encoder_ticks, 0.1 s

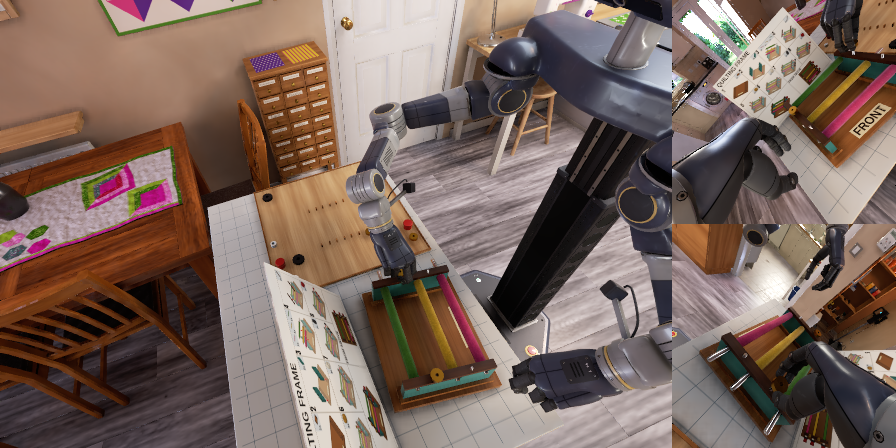R joints 19 75 -79 73 102 -72 -52, 484 31 999, -1 0 -100, -18 98 0, 18, tips 15 31 124, 23 65 125, 6 63 124, -10 43 56, -22 42 51. L joints 84 45 -48 116 66 -103 -16, 383 361 1052, 0 0 -100, -94 34 0, 32, tips 15 -23 124, 23 -70 125, 6 -70 125, -10 -40 66, -22 -39 60. Torso joints 630. Base. Camera 710 421 1715, -14 -64 -76, -94 33 -10
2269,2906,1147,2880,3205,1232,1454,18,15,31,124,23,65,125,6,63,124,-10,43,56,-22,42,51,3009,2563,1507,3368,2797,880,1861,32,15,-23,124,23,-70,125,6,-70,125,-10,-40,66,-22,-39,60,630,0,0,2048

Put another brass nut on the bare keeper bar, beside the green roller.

2270,2900,1144,2881,3200,1237,1452,3,16,43,121,22,56,122,6,59,122,-10,43,55,-22,42,51,3009,2563,1507,3367,2797,880,1860,32,15,-23,124,23,-70,125,6,-70,125,-10,-40,66,-21,-39,60,630,0,0,2048
